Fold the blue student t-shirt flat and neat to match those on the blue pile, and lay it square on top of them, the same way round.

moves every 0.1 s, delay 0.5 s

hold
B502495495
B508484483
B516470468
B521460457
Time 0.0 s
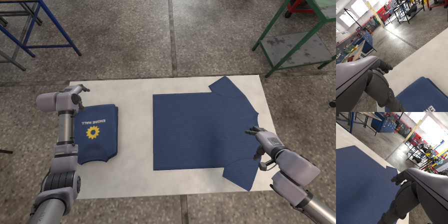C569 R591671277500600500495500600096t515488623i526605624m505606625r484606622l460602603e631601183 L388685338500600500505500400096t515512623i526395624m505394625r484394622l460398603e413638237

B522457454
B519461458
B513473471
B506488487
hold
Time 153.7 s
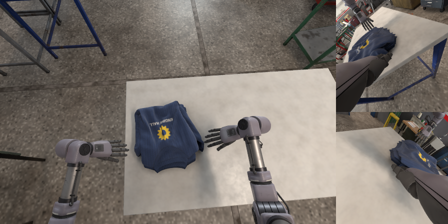C569 R576711289518598503403518485029t556604574i530643597m505653602r480644598l456622586e581651216 L420710271482598497403482486029t555396574i530357597m505347602r480356597l456380588e413649193

R498505499 L501504499
R497505499t497501500 L502505499
R496504499t500501500 L502505500
R497504499t501500500 L502505500
R497504500t501500500 L503505500
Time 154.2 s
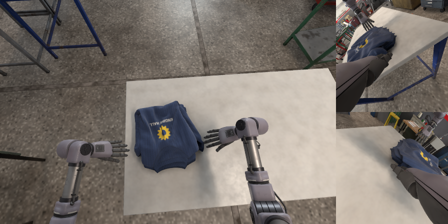C569 R575714289518598503403518485030t557603574i530643597m505653602r480644598l456622586e580652216 L420712271483599497403483486029t555396574i530357597m505347602r480356597l456380588e414649193

R496503499 L503505500
R495501499t501499500 L503504501
R494500499 L504503501
R494500499t499500500 L504502500
R495500499 L504501500
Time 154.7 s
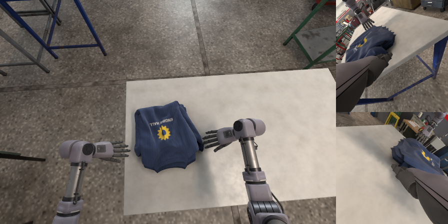C569 R574717288518598503403518485029t557604574i530643597m505653602r480644598l456622586e577652216 L421715270483599497403483486029t555396574i530357597m505347602r480356597l456380588e416650194

R495499499 L504501500
R495499500 L504500501
R494499500 L504499501
R494499499 L504499501
R494499499 L505499501
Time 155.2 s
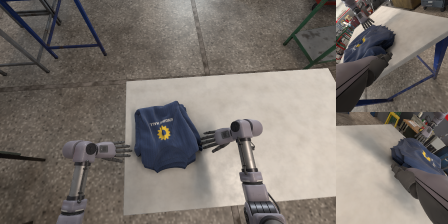C569 R571717288518598503403518485030t556603574i530643597m505653602r480644598l456622586e575653215 L423717270483598497403483485029t555396574i530357597m505347602r480356597l456380588e419651194

R495499499 L505499501
R495498499 L505499501
R495498499 L505499500
R495498499 L505499500
R495498499 L504498500
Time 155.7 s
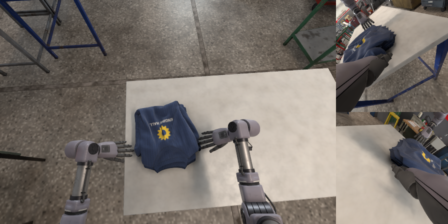C569 R568717287518598503403518485029t555604574i530643597m505653602r480644598l456622586e572654215 L426716271483599497403483485029t555396574i530357597m505347602r480356597l456380588e422652194

R495498499 L503498501
R495497499 L504498501
R495497499 L504497501
R495497499 L504496500
R495497499 L503496500
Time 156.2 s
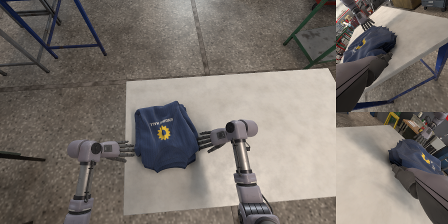C569 R565716287518598503403518485029t555604574i530643597m505653602r480644598l456622586e570654214 L428716271483599497403483486029t555396574i530357597m505347602r480356597l456380588e424653194

R495497499m500502499 L503497500
R495496500m500502498 L504497501
R495496500 L504497501
R495497500m500502497 L504497501
R495497499m500501498 L504497501
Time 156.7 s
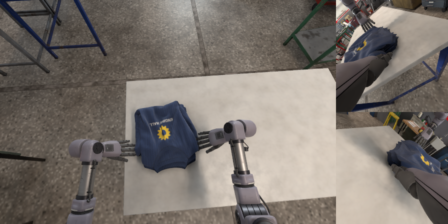C569 R562714286518598503403518485029t555604574i530643597m505652603r480644598l456622586e568654213 L430714271483599497403483485029t555396574i530357597m505347602r480356597l456380588e426653194

R495496499m500501498 L504497501
R495496499m500506492 L503497501
R496496499m500507490 L503497501
R496496499m500508488 L503497501
R495496500m500506489 L504498500
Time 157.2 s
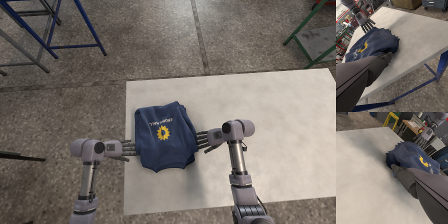C569 R560712286518598503403518485028t555604574i530643597m505650606r480644598l456622586e566655213 L432712272483599497403483485029t555396574i530357597m505347602r480356597l456380588e428654195

R494497500m500504493 L504498500
R495497499m500503493 L505498501
R495498499m500499502 L505498501
R495499499m500498504 L505499501
R494500499m500495507 L505500501
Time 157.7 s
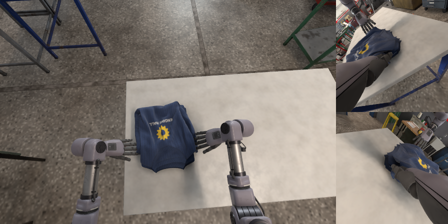C569 R558710286518598503403518485029t555604574i530643597m505653603r480644598l456622586e564655212 L434711272483598497403483485029t555396574i530357597m505347602r480356597l456380588e431654195

R494500499m500498503 L505500501
R495500500 L505500501
R495500500r500501499 L505500501
R494500499 L505500500m500499500
R494500499 L505500500
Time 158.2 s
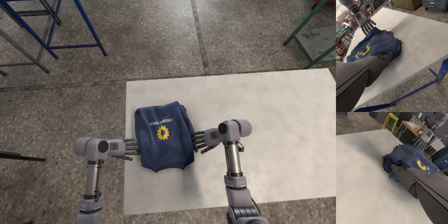C569 R555709285518598503403518485030t555604574i530643597m505655600r480644598l456622586e560655212 L437710273483598497403483486028t555396574i530357597m505347602r480356597l456380588e434654196

R494500499 L505500500
R495500499 L505500501m500500499
R495500499m500500501 L505500501m500500499
R494500499 L505500501
R494500500 L504500501
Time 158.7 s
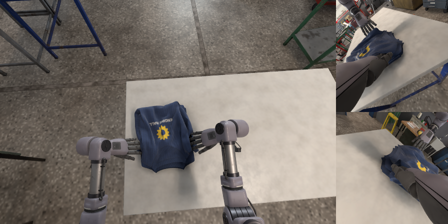C569 R552709285518598503403518486030t555604574i530643597m505653602r480645598l456622586e557655211 L440710273483599497403483485029t555396574i530357597m505346602r480356597l456380588e437655196

R494500500 L504500501
R494500499 L505500500
Rm500500499
Rm500500498 L501500500
hold
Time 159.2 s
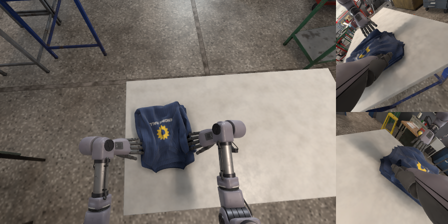C569 R549709284518598503403518485030t555604574i530643597m505654602r480645598l456622586e554655211 L443710273483599497403483486029t555396574i530357597m505347601r480356597l456380588e441655197

Rm500502496 Lm500500501
Rm500500498
Rm500500497
Rm500501496
Rm500503492 Lm500499498
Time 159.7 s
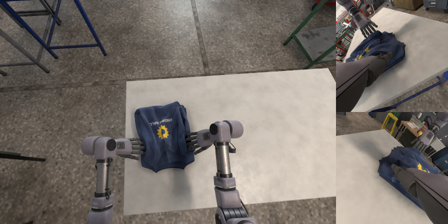C569 R547709284518598503403518485029t555604574i530643597m505652604r480645598l456622586e552655211 L444710274483599497403483485029t555396574i530357597m505347601r480356597l456380588e442655197

Rm500503495
Rm500500502 Lm500499499
Rm500499503
Rm500498504 Lm500501500
Rm500500501
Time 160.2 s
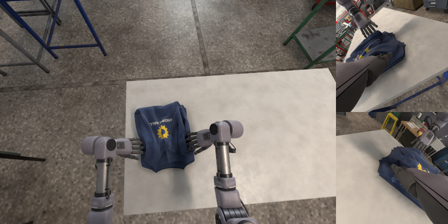C569 R547709284518598503403518485029t555604574i530643597m505652601r480645598l456622586e552655211 L444710274483599497403483485029t555396574i530357597m505347602r480356597l456380588e442655197

hold
hold
hold
R502498501 L497498500
R505496501499500500500 L495496499m500500501
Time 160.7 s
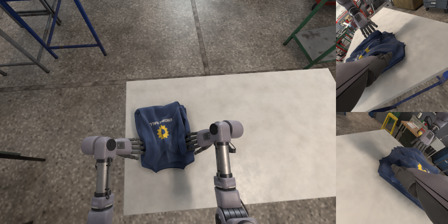C569 R547709284518598503403518485029t555604574i530643597m505653602r480645597l456622586e552655211 L444710274483599497403483485029t555396574i530357597m505347602r480356597l456380588e442655197

R507495501 L493495499
R509494501 L492494499501500500500
R510493502 L490493499
R511492502 L490492498
R511492502 L488492499
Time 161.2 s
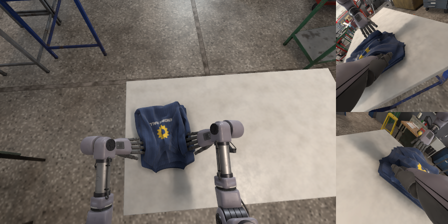C569 R548708284518598503403518485030t555604574i530643597m505654602r480645597l456622586e553655211 L443709273483598497403483485029t555396574i530357597m505347601r480356597l456380588e441655197

R512492502 L488491499
R512491502 L488490500
R511490502 L489490500
R510490503 L489490500
R509490503 L490489500
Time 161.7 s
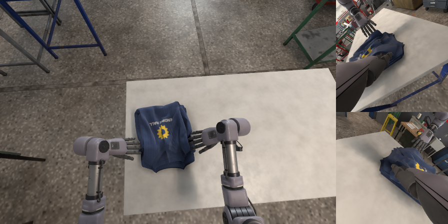C569 R554703285518598503403518485030t555604574i530643597m505653602r480645597l456622586e559655212 L437705273483599498403483485028t555396574i530357597m505347602r480356597l456380588e433654195

R508489503 L492489501
R507489503 L493489501
R506490503 L494489501
R505491503 L494490501
R505492503 L496492502
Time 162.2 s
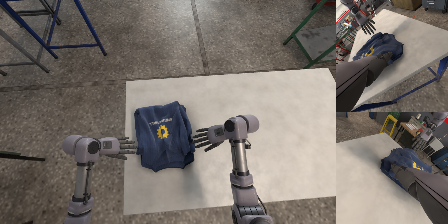C569 R559699286518598503403518485030t555604574i530643597m505653602r480645597l456622586e567654214 L431699273483599498403483485028t555396574i530357597m505347602r480356597l456380588e423652194

R503493502 L497493502
R502496501 L498495501
hold
R500500500
hold
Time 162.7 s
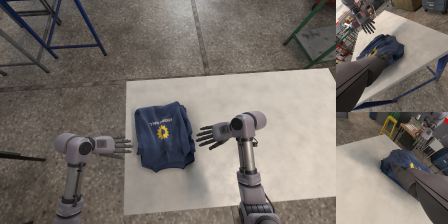C569 R563693288517598503403518485030t555604574i530643597m505653602r480645597l456622586e572653215 L428694273483599498403483485028t555396574i530357597m505347602r480356597l456380588e417650195

hold
R498501499500501501500 L502501499
R496501498499501502500 L504502498500500499500
R495501497499500502500 L504502498500500498500
R495501498500500502500 L504502498
R495501498500500502500 L504502498500500498500
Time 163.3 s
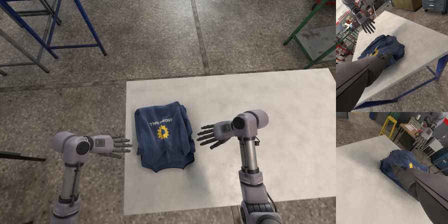C569 R563692288518598503403518485030t555604574i530643597m505653602r480645597l456622586e573653216 L427693274483599498403483485028t555396574i530357597m505347602r480356597l456380588e415650195

R496501498500500502500 L505502498
R495502498500500502500 L503502499501500498500
R495502498500500502500 L504502498
R495502498500500502500 L504503498500500498500
R496502498500500502500 L504503498
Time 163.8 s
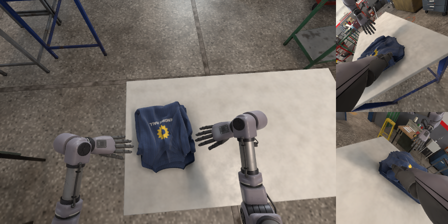C569 R560693287514599502402514486030t555604574i530643597m505653602r480645597l456622586e573653215 L430694272486599498402486485028t555396574i530357597m505347602r480356597l456380588e416650194

R496502498499500502500 L503502498500500498500
R496502498499500502500 L504502498
R495502498500500502500 L504503499500500498500
R495503498500500502500 L505503499500500498500
R495503498500500503500 L504503498501500498500
